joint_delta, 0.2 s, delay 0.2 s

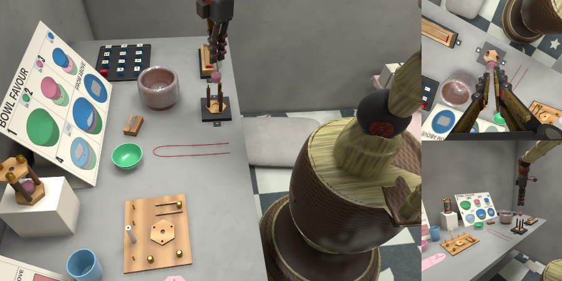R joints 27 -14 34 87 0 73 -56, 449 -214 229, 0 1 -100, -48 88 0, 8. Torso joints 35. Camera 520 569 801, -5 -64 -77, -100 8 0

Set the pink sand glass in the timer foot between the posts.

R499500515514495470503493
